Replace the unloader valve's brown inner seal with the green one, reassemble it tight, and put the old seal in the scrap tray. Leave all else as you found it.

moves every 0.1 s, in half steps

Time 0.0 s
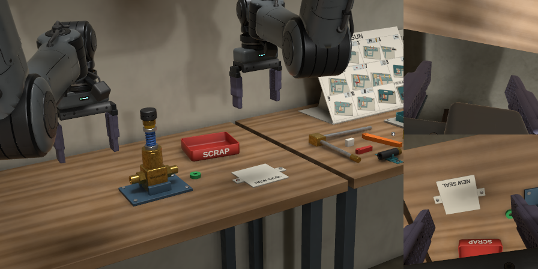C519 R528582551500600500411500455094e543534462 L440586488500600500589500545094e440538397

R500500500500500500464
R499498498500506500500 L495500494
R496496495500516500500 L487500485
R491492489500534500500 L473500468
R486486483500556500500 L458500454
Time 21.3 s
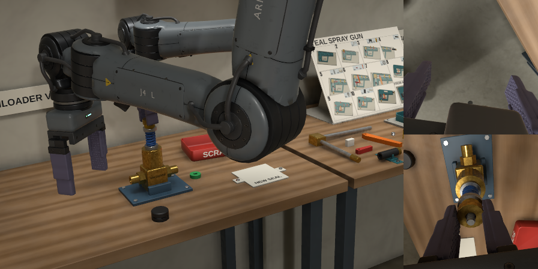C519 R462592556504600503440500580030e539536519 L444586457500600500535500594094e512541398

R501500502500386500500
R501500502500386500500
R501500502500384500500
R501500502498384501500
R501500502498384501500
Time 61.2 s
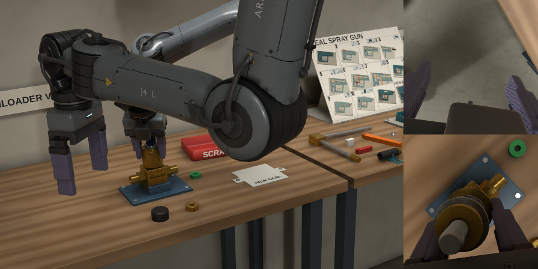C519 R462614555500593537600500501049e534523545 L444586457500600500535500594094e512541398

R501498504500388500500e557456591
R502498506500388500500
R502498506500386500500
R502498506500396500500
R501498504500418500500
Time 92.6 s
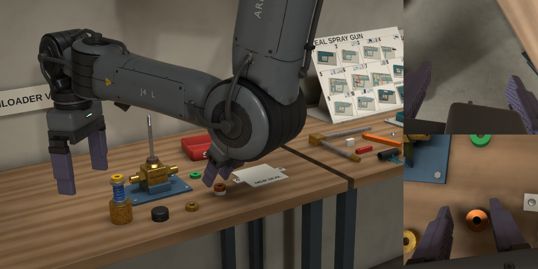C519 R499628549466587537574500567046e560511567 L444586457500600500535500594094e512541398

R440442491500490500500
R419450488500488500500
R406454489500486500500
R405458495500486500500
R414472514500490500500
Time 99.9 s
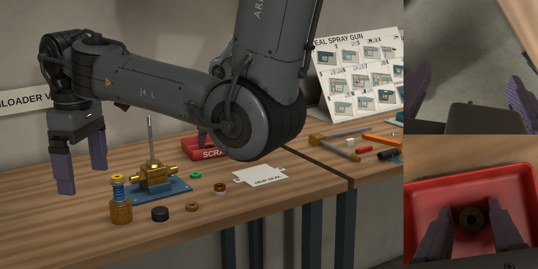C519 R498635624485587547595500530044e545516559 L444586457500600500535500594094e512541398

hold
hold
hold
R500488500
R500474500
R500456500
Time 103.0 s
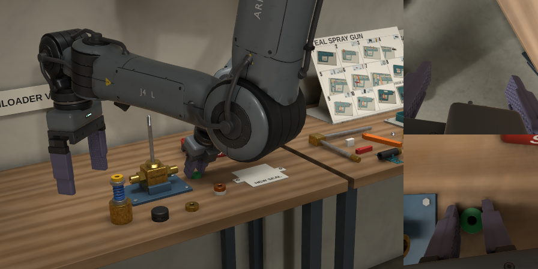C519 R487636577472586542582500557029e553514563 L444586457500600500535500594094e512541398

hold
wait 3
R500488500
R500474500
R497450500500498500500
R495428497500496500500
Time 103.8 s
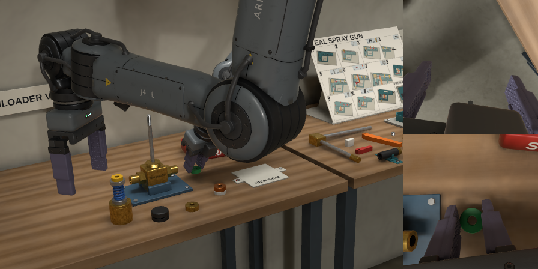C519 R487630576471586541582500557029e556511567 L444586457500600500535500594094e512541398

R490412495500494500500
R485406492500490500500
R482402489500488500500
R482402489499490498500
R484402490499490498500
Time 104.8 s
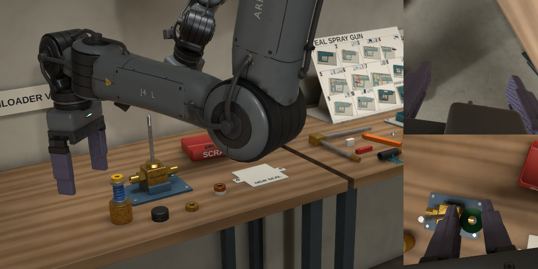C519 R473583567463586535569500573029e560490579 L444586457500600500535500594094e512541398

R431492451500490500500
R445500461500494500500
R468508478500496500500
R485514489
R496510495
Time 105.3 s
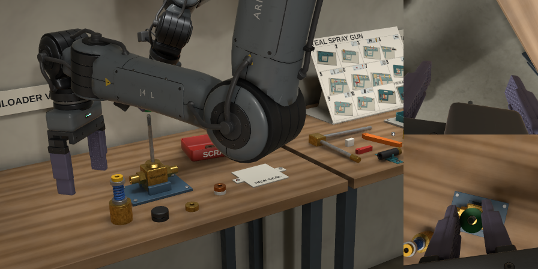C519 R461583558462586532565500576029e550496575 L444586457500600500535500594094e512541398

hold
hold
hold
R500506500
R500512500
R500514500
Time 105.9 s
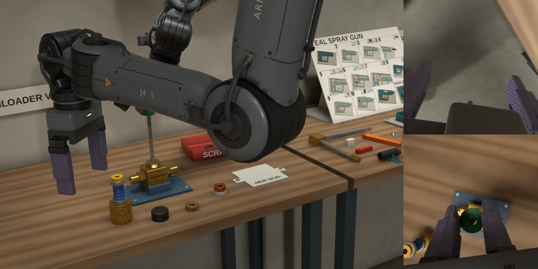C519 R461585558462586532565500576029e549497575 L444586457500600500535500594094e512541398

R502514499
R504518499
R506524498
hold
R507516499
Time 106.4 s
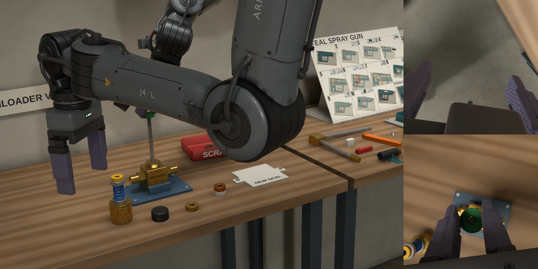C519 R461587558461586533565501576028e550497575 L444586457500600500535500594094e512541398

hold
hold
R507524499
R509536498
R509544498
R509548498
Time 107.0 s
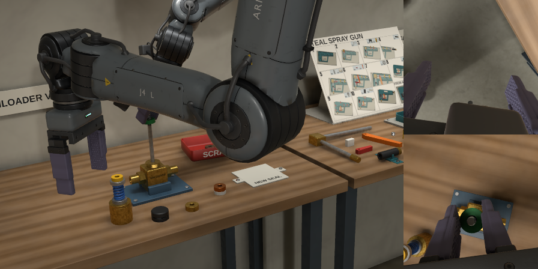C519 R461591558461586533565501576028e549499574 L444585457500600500535500594094e512541398

R509554498
R509560498
R510562499
R510562499
R509562498
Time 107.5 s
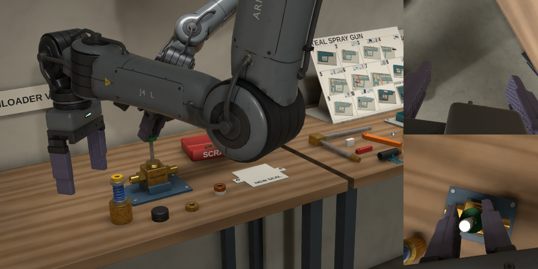C519 R461603558461586533565501576028e548503571 L444585457500600500535500594094e512541398

R509562498
R509562498
R509560498
R511554498
R511544498
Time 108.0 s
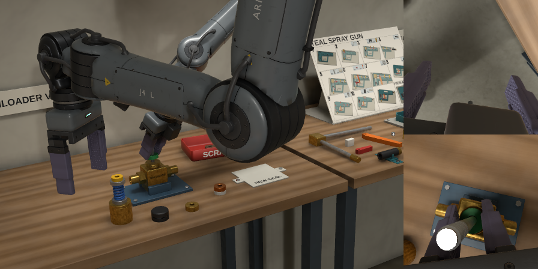C519 R461614558460586533565501576028e545508567 L443585457500600500535500594094e512541398

R513538497
R513534497
hold
hold
R513524497
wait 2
R510518496
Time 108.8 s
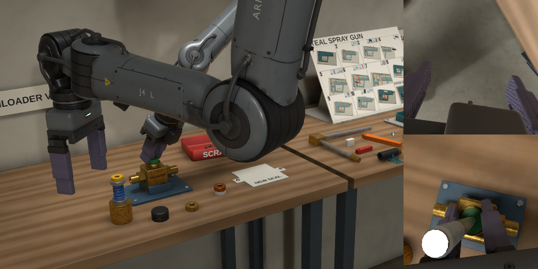C519 R461616558460586533565501576028e544509565 L443585457500600500535500594094e512541398

R507514499
R504508499499500496500
R503504500499500496520
R501502502
hold
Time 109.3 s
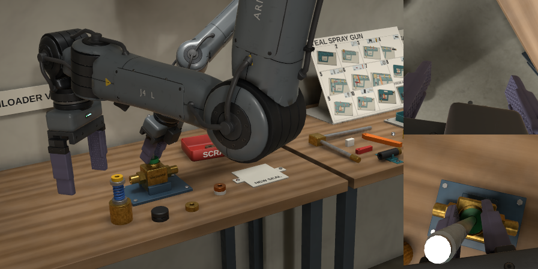C519 R461616558462586533565500576032e544509565 L444585457500600500535500594094e512541398

hold
R499500498500498500500
hold
R500500500
hold
hold
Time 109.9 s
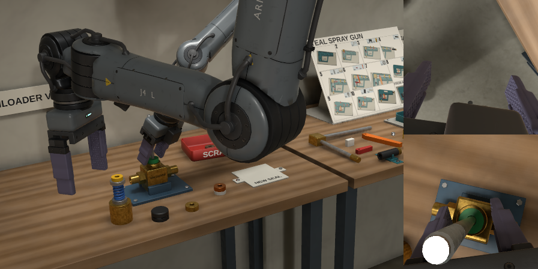C519 R461616558462586532564500577048e544509565 L444585457500600500535500594094e512541398

R511496491
R523492480
R543488468
R561486460500502500500
R582500469500506500500
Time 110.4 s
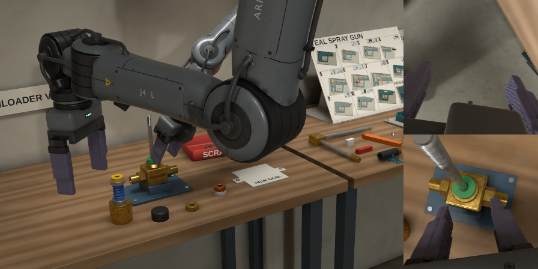C519 R472613550462586533565500576048e549507568 L444585457500600500535500594094e512541398

R596518483500510500500
R608532494499514498500
R609538501500516500500
R590540504500512500500
R571542502500508500500e513506497
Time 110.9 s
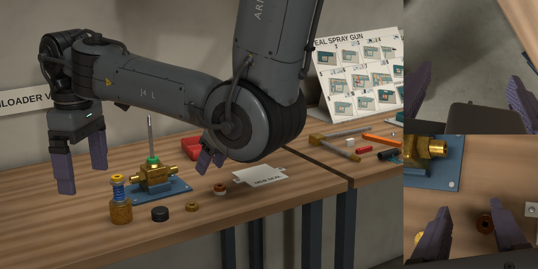C519 R499623550466587537574500568048e561507570 L444586457500600500535500594094e512541398

R538538501500506500500
R513532500
R500518500
R500506500
hold
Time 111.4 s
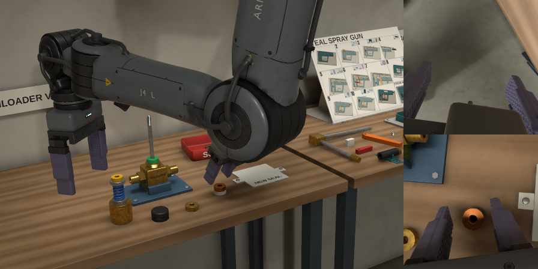C519 R502628550467587537575500566048e561510568 L444586457500600500535500594094e512541398

hold
R500514500
R500528500
R502534499
R502530499500502500460
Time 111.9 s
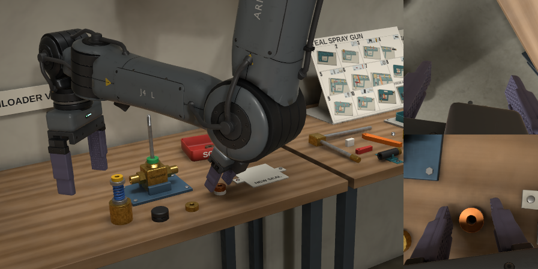C519 R502634550467587537575500566048e559513566 L444586457500600500535500594094e512541398

R500518500500502500460
R499506498500498500460
hold
hold
R500500500500500500460
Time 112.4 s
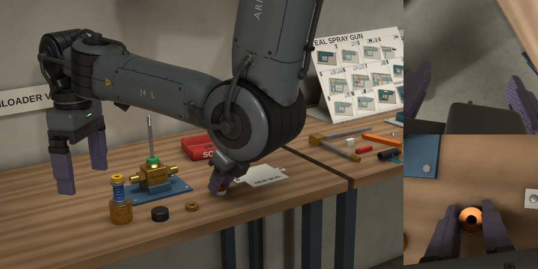C519 R502635550467587537575500566028e559514565 L444586457500600500535500594094e512541398

hold
hold
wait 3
R500488500
R498472501
R493446504
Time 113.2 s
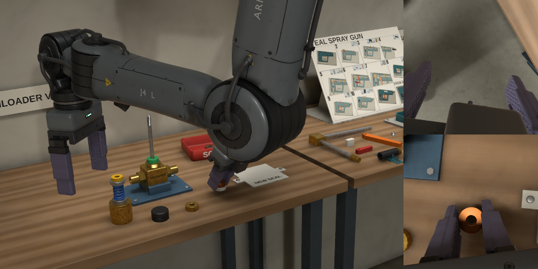C519 R502631550467587537575500566028e560512566 L444586457500600500535500594094e512541398

R487424503500498500500
R476410505500496500500
R468406506500494500500
R464402507500494500500
R464402507500494500500
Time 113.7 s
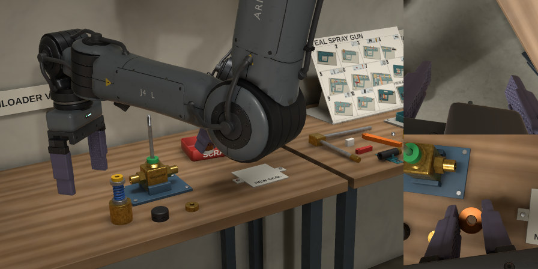C519 R494606551465587536572500570028e565500575 L444586457500600500535500594094e512541398

R464402507500494500500
R461406507500494500500
R448416510500494500500e482476510
R430428513500494500500
R412454518500494500500
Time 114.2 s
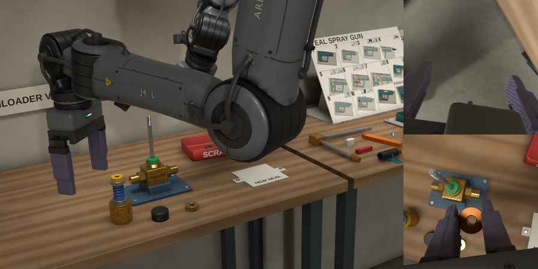C519 R479583554463587533567500574028e563492579 L444586457500600500535500594094e512541398

R407480517500494500500
R414492516500496500500
R430498513500496500500
R457508508
R480514504
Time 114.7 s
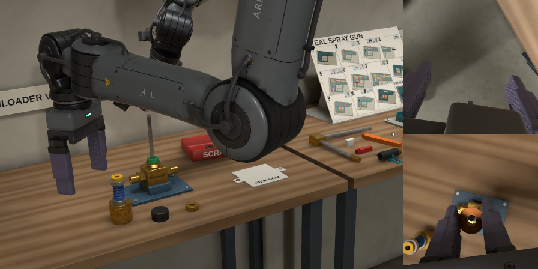C519 R461583558462587532565500576028e550496575 L444585457500600500535500594094e512541398

hold
R498504501
hold
hold
R500504497
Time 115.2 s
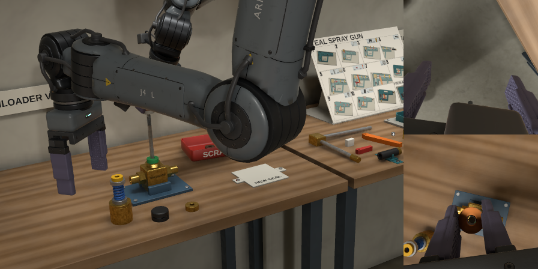C519 R461584558462587532565500576028e550496575 L444586457500600500535500594094e512541398

R500512497502500499500
R500514497
R499512498
R500508500
hold
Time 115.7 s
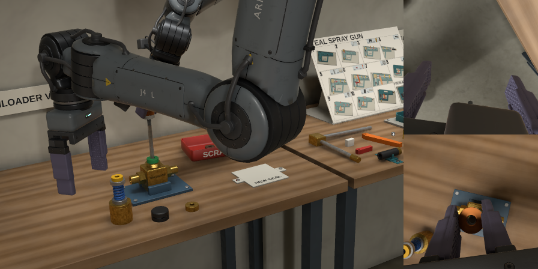C519 R461587557462587533565499576028e549498574 L444586457500600500535500594094e512541398

hold
hold
R500512500
R500530500
R500552500
R500568500
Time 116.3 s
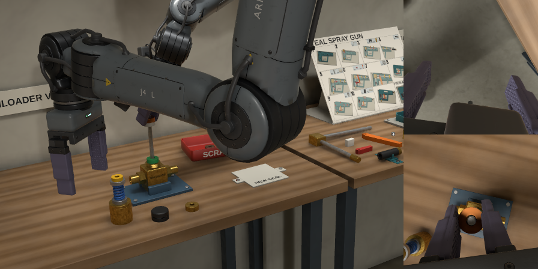C519 R461593557463587533565499576028e548500573 L444586457500600500535500594094e512541398

R500576500
R500574500
R502560499
R502546499
R504534499
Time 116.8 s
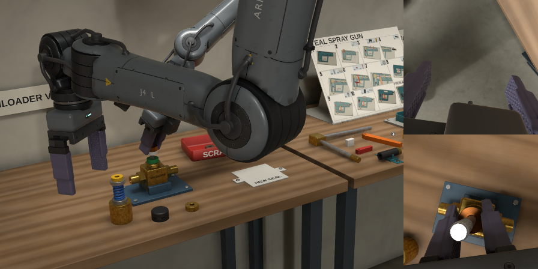C519 R461611557462587533565499576028e545507567 L444586457500600500535500594094e512541398

R507526496
R509522495
R513528494
hold
hold
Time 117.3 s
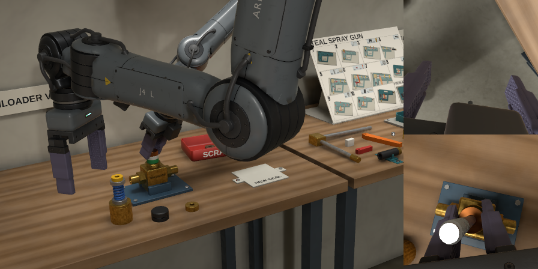C519 R461613557461586534565500576028e545508566 L443586457500600500535500594094e512541398

R512524495
R509520495
R507514496
R505510496
R502504499
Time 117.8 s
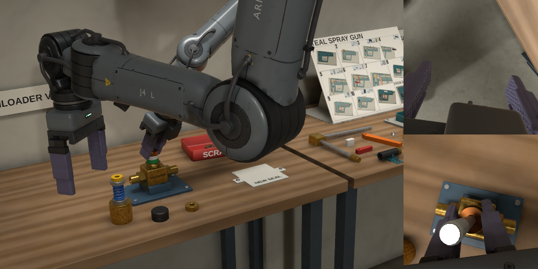C519 R461613557461586533565500576028e545508566 L444586457500600500535500594094e512541398

R502502499497500497518
R500500500499500498500
hold
hold
hold
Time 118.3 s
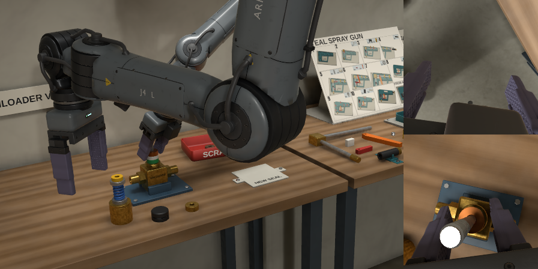C519 R461613557462587533565500576046e544508566 L444585457500600500535500594094e512541398

R500498500500498500500
hold
R500500500
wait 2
R509498492
R520492483
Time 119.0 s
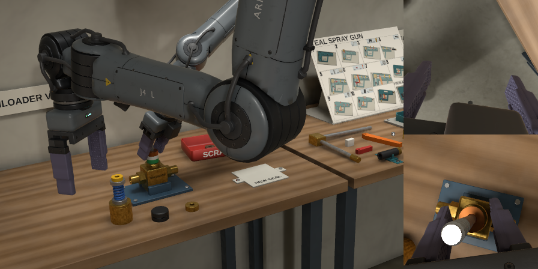C519 R461613557462587532564500577046e545507567 L444585457500600500535500594094e512541398

R535486470
R540482458500500500522
R525484449499496498500
R497488442496492495500
R467490434495488494500
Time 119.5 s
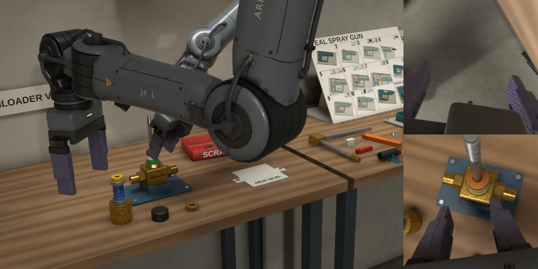C519 R468609545462587530562500579046e548507568 L444586457500600500535500594094e512541398

R446492428493484492500
R439494426495482491500
R439496426495482491500
R444496432495482491500
R452494441496484493500e443504462
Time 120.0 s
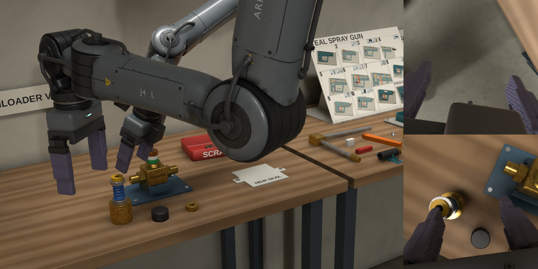C519 R452607525465592520548500588068e533512557 L444586457500600500535500594094e512541398

R466496458496490495500
R478496474497494497500
R492500488
hold
hold
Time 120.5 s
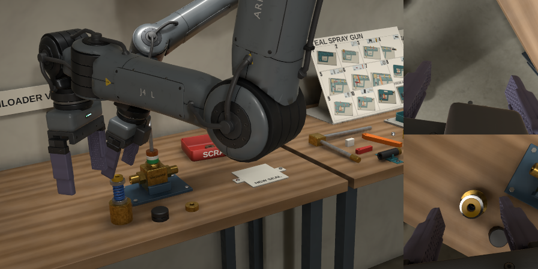C519 R447606518466593516543500590068e527512553 L444586457500600500535500594094e512541398

hold
R500510500
R500522500
R500538500
R500552500
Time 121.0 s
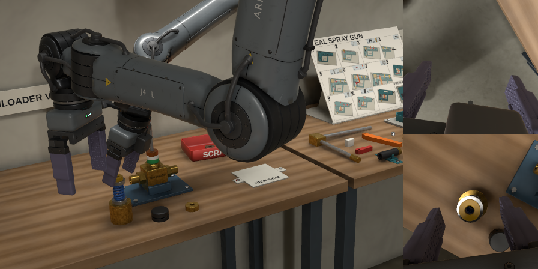C519 R447613519467593516543500590068e527514551 L444586457500600500535500594094e512541398

R502560499
R502564499
R502562499
R502558499
R500542500
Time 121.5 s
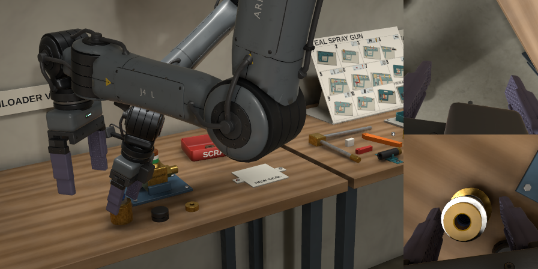C519 R447629518467593516543500590068e524519543 L444586457500600500535500594094e512541398

R500526500500502500460
R501512502500500500460
R501504502500498500460
R500500500
R499500498500500500460
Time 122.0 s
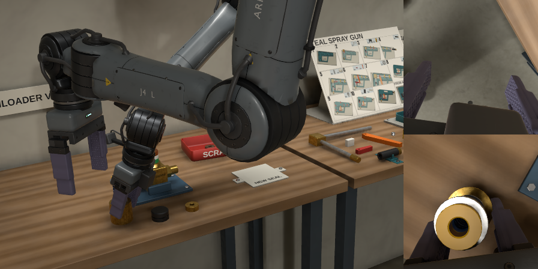C519 R447631519466593516543500590049e523520540 L444586457500600500535500594094e512541398

R500500500500500500460
R500500500500500500490
R499500498500500500490
R499500498500500500490
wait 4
R499492498
R500482500
R498464504
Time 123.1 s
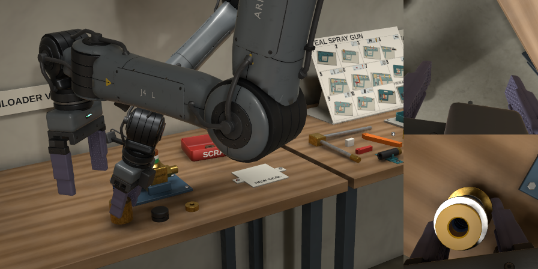C519 R447630518467593516543500590049e524519541 L444586457500600500535500594094e512541398

R501450507
R503432513
R506422519501498502500
R508420525501496502500
R509420526500496500500
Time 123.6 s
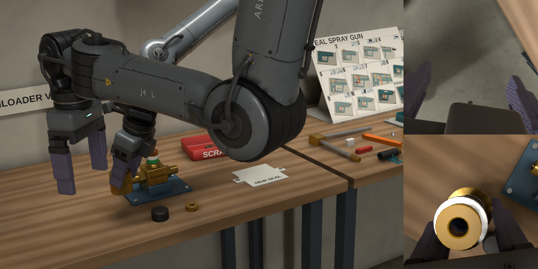C519 R449612522466593516542500591049e529513553 L444586457500600500535500594094e512541398

R509420526
R509420526500498500500
R509420526500496500500
R511420528500496500500
R510422533500496500500
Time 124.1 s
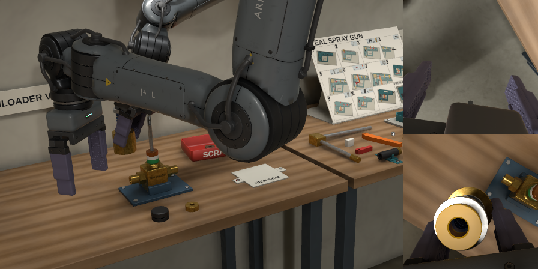C519 R452591529465593514539500592049e534505564 L444586457500600500535500594094e512541398

R514428538
R520442551502498499500
R526458564500496500500
R530476572500496500500
R532490573
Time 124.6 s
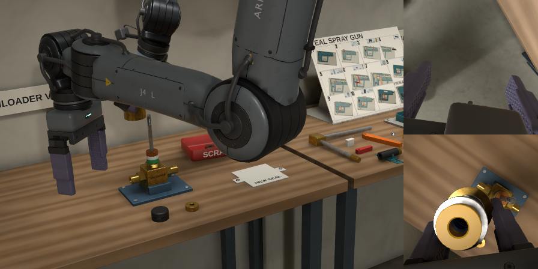C519 R458578544465593513536500593049e544495574 L444586457500600500535500594094e512541398

R527498562500498500500
R522502553
R514514535501498502500
R506528519
R502542506
